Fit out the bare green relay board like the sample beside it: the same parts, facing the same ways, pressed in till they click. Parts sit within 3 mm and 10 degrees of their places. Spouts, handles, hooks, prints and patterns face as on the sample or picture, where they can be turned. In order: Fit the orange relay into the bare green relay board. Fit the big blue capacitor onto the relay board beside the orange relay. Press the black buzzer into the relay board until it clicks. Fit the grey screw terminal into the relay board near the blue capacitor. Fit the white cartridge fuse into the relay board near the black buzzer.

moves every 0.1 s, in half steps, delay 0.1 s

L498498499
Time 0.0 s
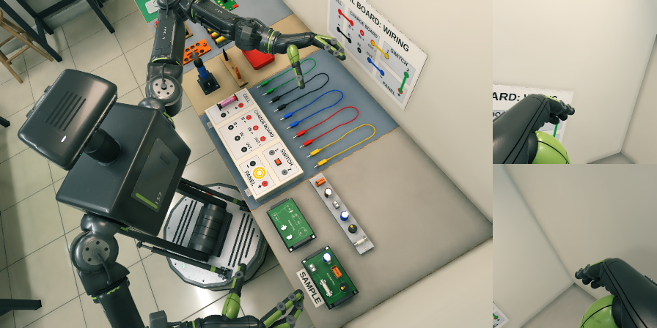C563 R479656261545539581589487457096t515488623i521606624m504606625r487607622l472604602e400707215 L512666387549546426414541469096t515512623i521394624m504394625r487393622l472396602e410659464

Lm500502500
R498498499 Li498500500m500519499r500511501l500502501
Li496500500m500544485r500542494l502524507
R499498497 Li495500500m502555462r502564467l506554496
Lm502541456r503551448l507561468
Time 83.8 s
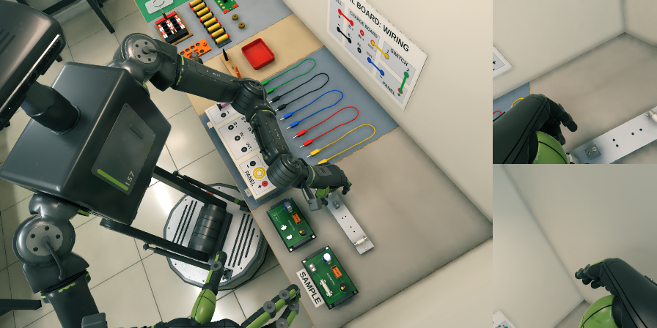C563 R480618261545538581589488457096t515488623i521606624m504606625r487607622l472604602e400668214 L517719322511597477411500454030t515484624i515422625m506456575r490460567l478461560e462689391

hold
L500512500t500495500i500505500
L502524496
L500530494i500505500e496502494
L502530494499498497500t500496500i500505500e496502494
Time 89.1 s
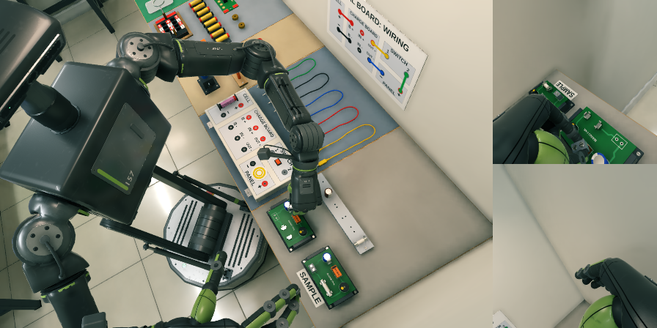C563 R480618261545539581589488457096t515488623i521606624m504606625r487607622l472604602e400668214 L488714314475597498491500600002t515467624i516444625m506455563r490458556l478458551e471671408

L472502495502538501500
L476502496500536500500
L477504497500536500500
L477504497500538500500
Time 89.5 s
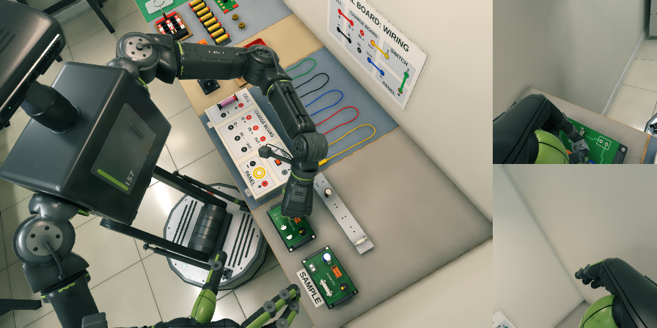C563 R480618261545539581589488457096t515488623i521606624m504606625r487607622l472604602e400668214 L482715313475597505520499598002t515467624i516444625m506455563r490458556l478458551e473671402

L479504498500538500500
L481506499502538501500
L482508497502536501500
L484508498500536500500
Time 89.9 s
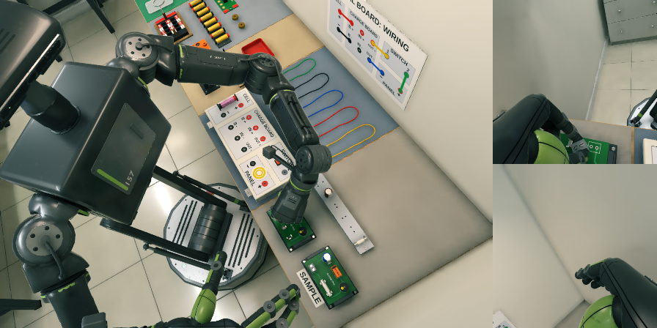C563 R480618261545539581589488457096t515488623i521606624m504606625r487607622l472604602e400668214 L478716312478597513547499588002t515467624i516444625m506455563r490458556l478458551e474671394

L486508498500538500500
L489508500500538500500
L491508501500536500500
L491508501501536498500
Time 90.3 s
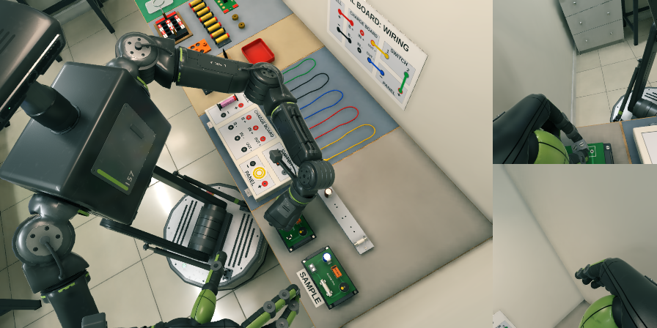C563 R480618261545538581589488457096t515488623i521606624m504606625r487607622l472604602e400668214 L475718311482597518570499571002t515467624i516444625m506455563r490458556l478458551e475671386

L493506501501536498500
L495506502500528500500
L497508501500518500500
L499508502500508500500
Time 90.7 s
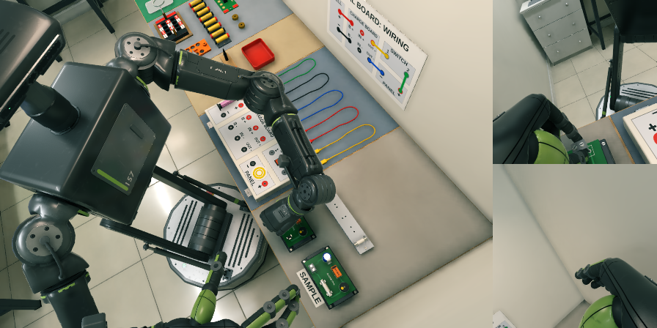C563 R480618261545538581589488457096t515488623i521606624m504606625r487607622l472604602e400668214 L474721311488597522586499551002t515467624i516444625m506455563r490458556l478458551e475670378

L498506504
L498504504
hold
hold
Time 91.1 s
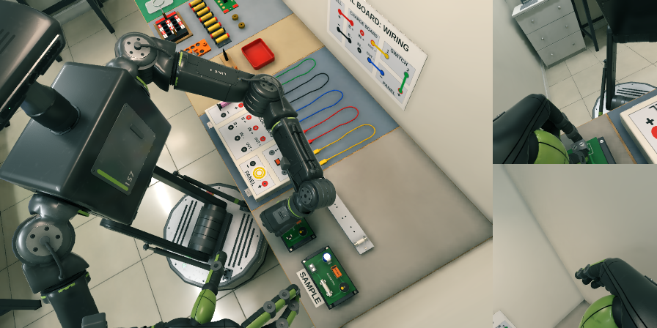C563 R480618261545539581589488457096t515488623i521606624m504606625r487607622l472604602e400668214 L474722311489597522588499548002t515467624i516444625m506455563r490458556l478458551e475670377

hold
L497500503498498499500
L496502505498496499500
L496502505
L497502503
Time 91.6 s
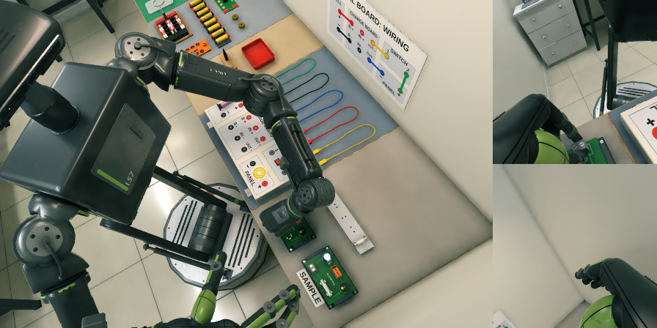C563 R480618261545538581589488457096t515488623i521606624m504606625r487607622l472604602e400668214 L474723311489597522587499549002t515467624i516444625m506455563r490458556l478458551e475671378

L499500502
Le504492500
hold
hold
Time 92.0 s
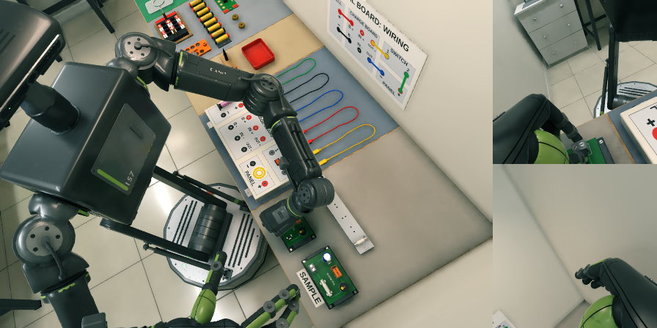C563 R480618261545538581589488457096t515488623i521606624m504606625r487607622l472604602e400668214 L474723311489597522587499550002t515467624i516444625m506455563r490458556l478458551e475670378

L499498502500498500500
L499500502
L498504504
L498504504499500502500
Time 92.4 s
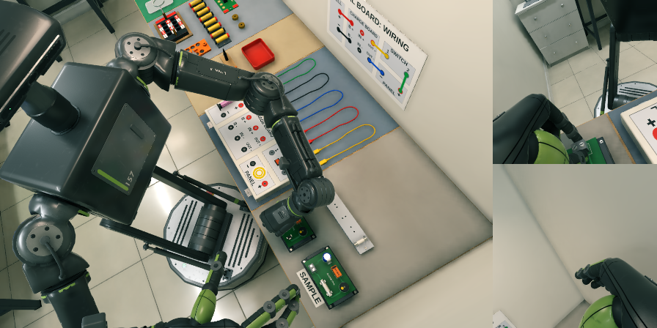C563 R480618261545538581589488457096t515488623i521606624m504606625r487607622l472604602e400668214 L474724311488597522586499551002t515467624i516444625m506455563r490458556l478458551e475670378

L499504502
L499504502
hold
hold
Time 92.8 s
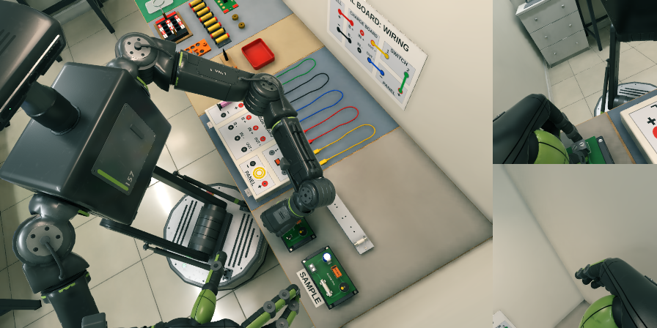C563 R480618261545538581589488457096t515488623i521606624m504606625r487607622l472604602e400668214 L474725312487597522586500551002t515467624i516444625m506455563r490458556l478458551e475671378

hold
L499500502t504472488i505527486m500500501r500500501
L499502502t507459477i509539474l501500501
L498508504t507456475i509541471r500499500
L498514504t507457474i509542470m500500499l501500500
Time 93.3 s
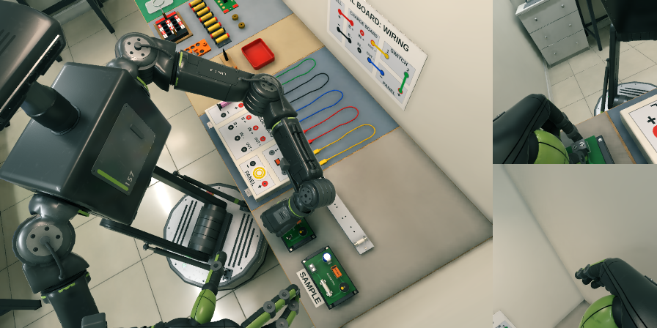C563 R480618261545538581589488457096t515488623i521606624m504606625r487607622l472604602e400668214 L474725311487597521586500551001t515466624i517444625m507455564r490458557l478458551e475671378

L498520504t507457475l500500499
L496526505
L496528505t506458475
L496530505
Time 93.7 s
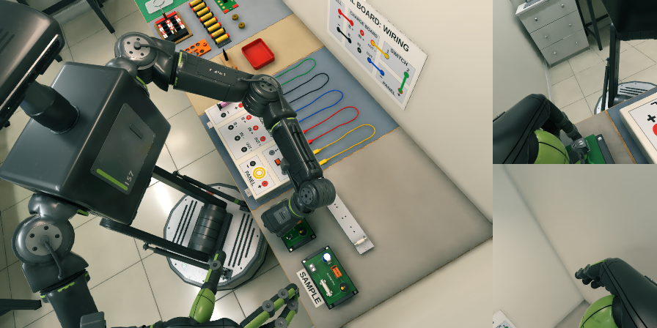C563 R479618261545538581589487457096t515488623i521606624m504606625r487607622l472604602e400668214 L474726311487597521586500551000t516464623i517444625m507455563r490457556l478458551e475671377

L495530507
L495530507
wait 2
L496520505
L496512505
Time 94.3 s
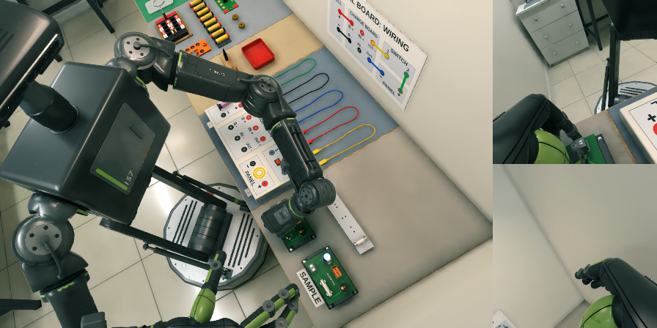C563 R479618261545538581589487457096t515488623i521606624m504606625r487607622l472604602e400668214 L474726311487597521586500550000t516464623i517444625m507455563r490457556l478458551e475671377

L496504505
L496498505
L497496503
L497494503
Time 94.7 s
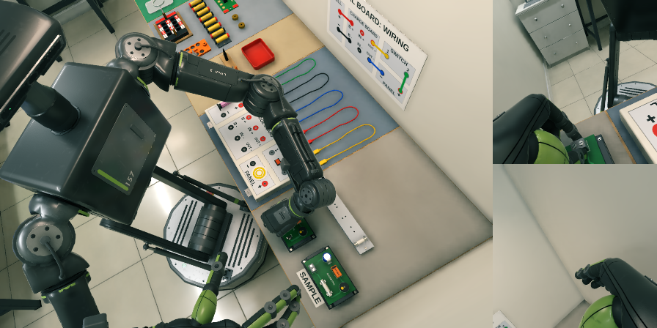C563 R480618261545538581589488457096t515488623i521606624m504606625r487607622l472604602e400668214 L474726312487597521586500551000t515464623i517444625m507455563r490457556l478458551e475671378

hold
L497494501
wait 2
L497496501t503477491i504524489
L499496502t501500500i500501500
L499494502t500502500i500498500
L500490500t500503500i499496500
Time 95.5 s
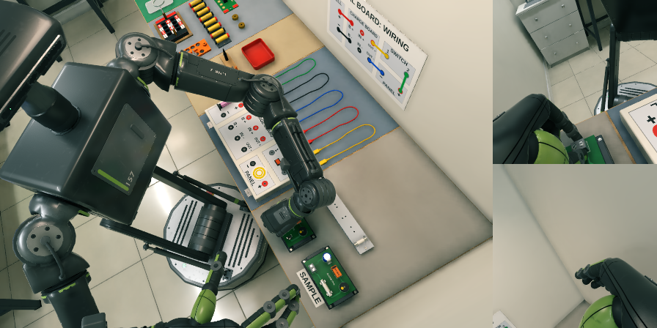C563 R480618261545538581589488457096t515488623i521606624m504606625r487607622l472604602e400668214 L474726312487597521586500551002t515466624i517443625m507455563r490457556l478458551e475671378

L500482500t500505500i499494500m500500502r500501502l500501501
L503476499t500505500i499493500m500503504r500500504l501503503
L503468499t500503500i499496500m500500505r500501504l501502505
L502464496m500502505
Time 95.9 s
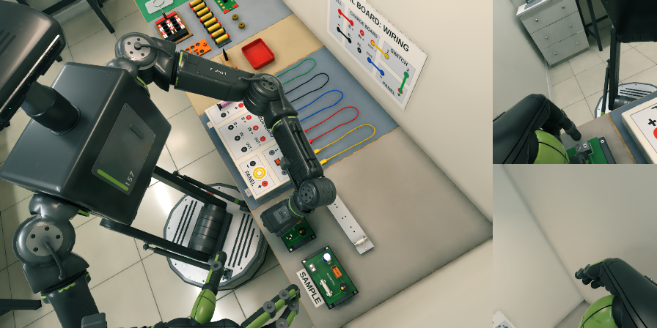C563 R480618261545538581589488457096t515488623i521606624m504606625r487607622l472604602e400668214 L475722311488597521586500551010t515471624i516437625m507456565r490458558l478460552e475670378

L502466496m500500507r500503504l500500502
L501472498500498500500t500499501r500502504l500500502
L500482500m500499504r500501504
Lr500500502l501500502
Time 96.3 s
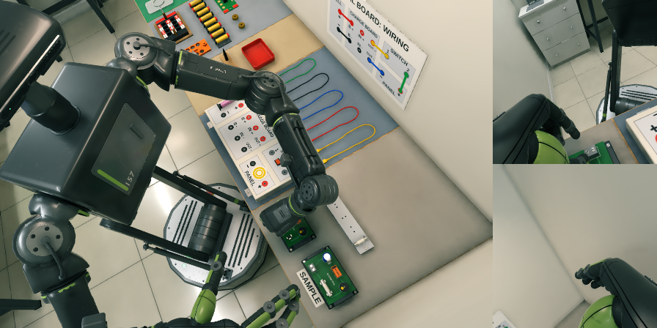C563 R480618261545538581589488457096t515488623i521606624m504606625r487607622l472604602e400668214 L475715310488597521586500551011t515472624i515435625m507457572r490460563l478461556e477668377

Lr500500502
Ll500500502
hold
Lt500505501i499494502l500500501
Lt500517502i499481502
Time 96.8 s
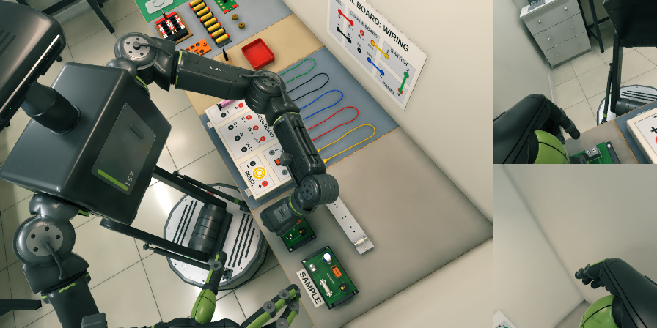C563 R480618261545538581589488457096t515488623i521606624m504606625r487607622l472604602e400668214 L475715310487597522586500551011t515471625i515435625m507456574r490460566l478461559e477667377

Lt500531501i500468500
Lt501534498i501467497
Lt500525496i501478496
hold
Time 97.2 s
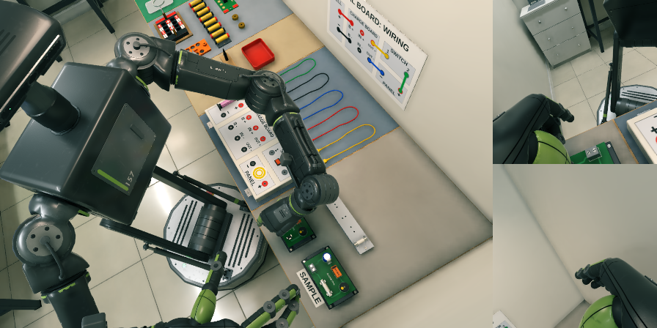C563 R480618261545538581589488457096t515488623i521606624m504606625r487607622l472604602e400668214 L475715310487597521586500551061t515504625i515400625m507456574r490460566l478461559e477667377

hold
hold
L506492500498494499500t500490501i500505501
L514488497496486498500t501484500i500511501
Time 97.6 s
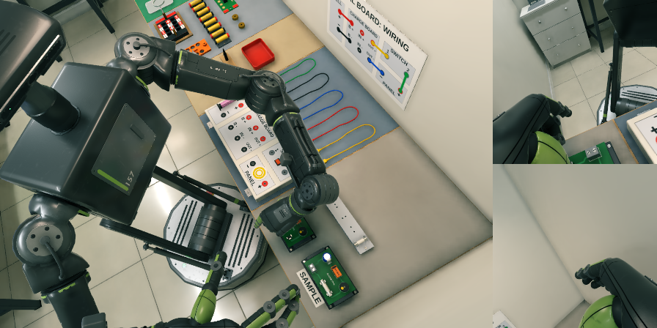C563 R480618261545538581589488457096t515488623i521606624m504606625r487607622l472604602e400668214 L475715310487597521586500552071t515511623i515395624m507456574r490460566l478461559e477667377

L521488496497476497500t500485497i500513501
L528492495495468496500t500488491i500513494
L533496494495464496500t501487484i500513487e503496523
L536498491495462496500t501489486i501513483e502494520
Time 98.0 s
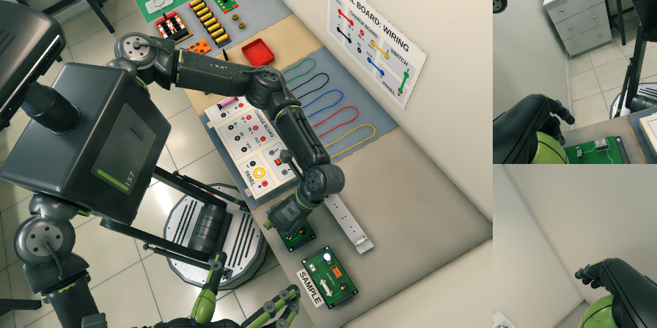C563 R480618261545538581589488457096t515488623i521606624m504606625r487607622l472604602e400668214 L481713308486598516574500568043t515492618i515413622m507456574r490460566l478461559e477667380

L543498490495462496500t500495491i501509488
L548500490496464494500t500497497i501503495
L553504487496464494500i500501499
L556504486496464494500t500495499i500504499m500500499r500500499l501500499
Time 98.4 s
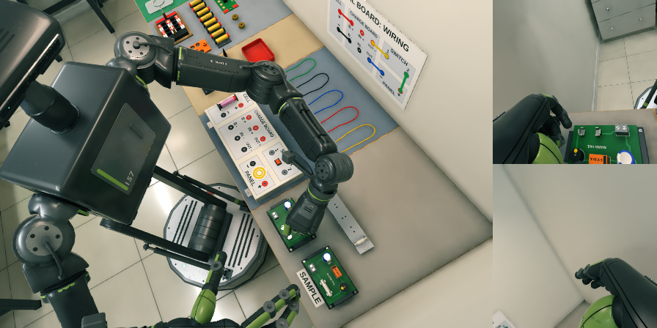C563 R480618261545538581589487457096t515488623i521606624m504606625r487607622l472604602e400668214 L491713305485598509552500586029t516483607i516423608m507456574r490460566l478461559e478666384

L558506485496464494500t500498499i500503499m499500500l501500500
L561508484497464492500t500500499i500501500m499500501r500499500
L563508483497464492500t500502500m500500501r500500501l500500501
L563508483497464492500i500498501
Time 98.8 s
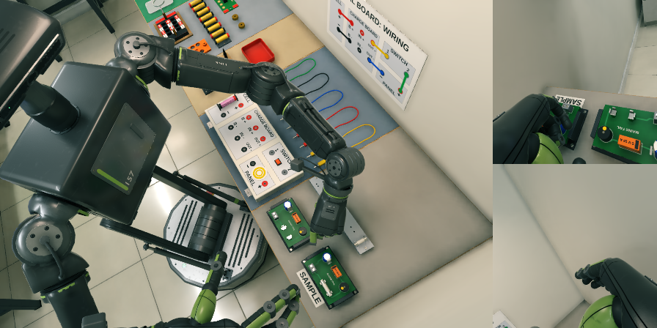C563 R480618261545538581589488457096t515488623i521606624m504606625r487607622l472604602e400668214 L505715301488599504526500597025t516481606i516426607m506456574r490460566l479461559e478666383

L558510485499464493500
L556512486499462491500
L551510487499464491500
L547510487499464493500e502492484
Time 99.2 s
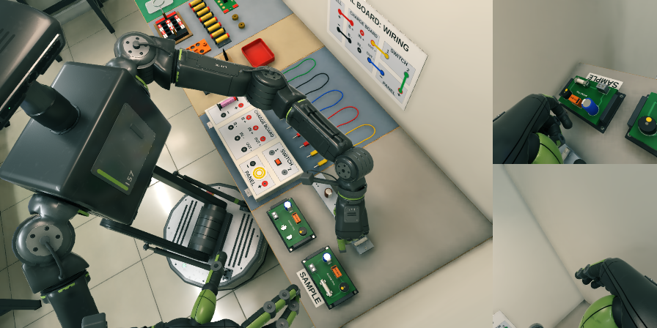C563 R480618261545538581589488457096t515488623i521606624m504606625r487607622l472604602e400668214 L519718297492600500498500600027t516482606i516424608m506456574r490460567l479461560e478666379

L541512489499462493500
L534512491501464492500
L527510492501464492500
L524508495501466492500
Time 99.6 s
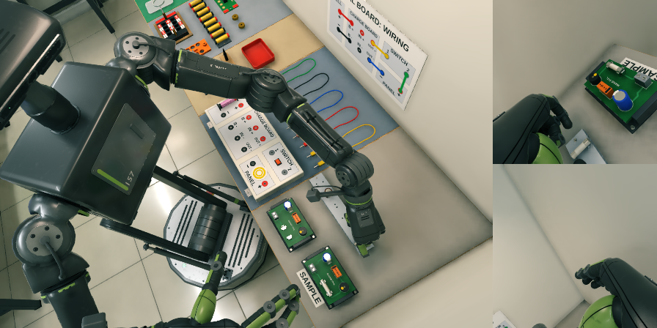C563 R480618261545539581589488457096t515488623i521606624m504606625r487607622l472604602e400668214 L528721294497600499470500595027t516482606i516424608m506456574r490460567l479461560e478665377

L519512497500472494500
L512512496500482496500
L506508500501492498500
hold
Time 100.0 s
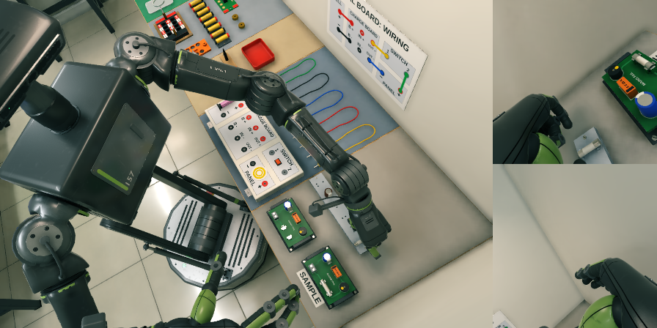C563 R480618261545538581589488457096t515488623i521606624m504606625r487607622l472604602e400668214 L532724293500600500453500588027t516482606i516424608m506456574r490460567l479461560e477665375

hold
hold
L497510501500498500500t500496500i500505500
L497524501
L497532503i501505500
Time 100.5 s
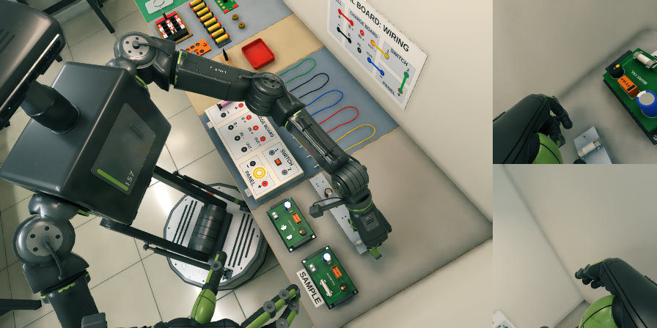C563 R480618261545538581589488457096t515488623i521606624m504606625r487607622l472604602e400668214 L532725293500600500453500588026t516481606i516425608m506456574r490460567l479461560e477666374

L498530504t501498500i501505500
L497526501498498499500t501498500i501505500
L497520501t500501500i500505500
L497512503500500500500t499504500i500505500
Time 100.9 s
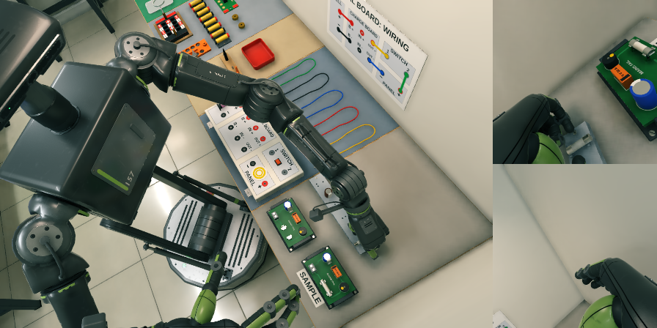C563 R480618261545538581589488457096t515488623i521606624m504606625r487607622l472604602e400668214 L532732293500600500452500588018t517477606i518432608m506456574r490460567l479461560e475669372

L498504504i500505500
L498502504i501505500
L498502504t500501500i500505500
Li500505500
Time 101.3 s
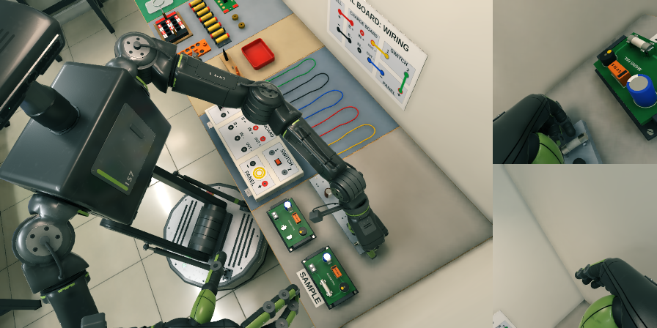C563 R479618261545538581589488457096t515488623i521606624m504606625r487607622l472604602e400668214 L532734292500600500452501588019t516481606i518438607m506456574r490460567l479461560e474669371

Li500504501
Li500504501
Li500504500
Li500502500
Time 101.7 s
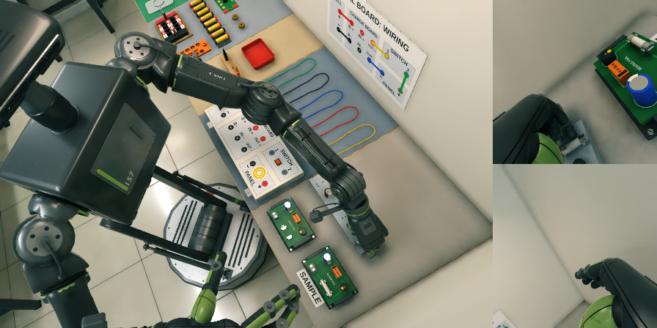C563 R480618261545538581589488457096t515488623i521606624m504606625r487607622l472604602e400668214 L532734292500600499452501588016t516481606i519444608m507456574r490460567l479461560e474669371

Lt500498500i500501499m500500499r500500499l500500499
Lt500496499i500503498m500500497r500500497l501500497
hold
Lt501497500i501504499m500500497r500500497l501499497
